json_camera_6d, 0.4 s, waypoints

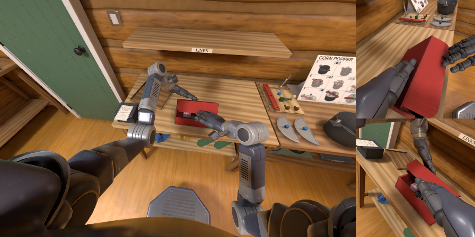R 128 63 573, -22 54 81, -28 -83 48, 28, tips 56 104 75, 27 141 100, 4 153 102, -18 145 97, -40 123 85. L 28 -62 672, 11 91 40, -83 30 -47, 31, tips 56 -104 74, 27 -144 96, 4 -155 101, -17 -145 98, -40 -123 85. Base. Head 8 53. Camera 636, 0 -60 -80
{"right": {"position": [0.128, 0.063, 0.573], "rotation": [-0.934, 0.123, -0.335, -0.281, -0.833, 0.477], "gripper": 0.028, "thumb": [0.056, 0.104, 0.075], "index": [0.027, 0.141, 0.100], "middle": [0.004, 0.153, 0.102], "ring": [-0.018, 0.145, 0.097], "little": [-0.040, 0.123, 0.085]}, "left": {"position": [0.028, -0.062, 0.672], "rotation": [0.548, 0.283, -0.787, -0.830, 0.304, -0.468], "gripper": 0.031, "thumb": [0.056, -0.104, 0.074], "index": [0.027, -0.144, 0.096], "middle": [0.004, -0.155, 0.101], "ring": [-0.017, -0.145, 0.098], "little": [-0.040, -0.123, 0.085]}, "base": [0.000, 0.000, 0.000], "head": [0.139, 0.926]}

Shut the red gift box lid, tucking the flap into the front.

{"right": {"position": [0.129, 0.080, 0.608], "rotation": [-0.934, 0.122, -0.335, -0.280, -0.832, 0.479], "gripper": 0.028, "thumb": [0.056, 0.104, 0.075], "index": [0.027, 0.144, 0.096], "middle": [0.004, 0.153, 0.102], "ring": [-0.017, 0.144, 0.097], "little": [-0.040, 0.123, 0.085]}, "left": {"position": [0.027, -0.051, 0.673], "rotation": [0.545, 0.282, -0.789, -0.832, 0.300, -0.467], "gripper": 0.028, "thumb": [0.055, -0.104, 0.074], "index": [0.027, -0.143, 0.097], "middle": [0.004, -0.153, 0.101], "ring": [-0.018, -0.145, 0.098], "little": [-0.040, -0.122, 0.085]}, "base": [0.000, 0.000, 0.000], "head": [0.137, 0.926]}
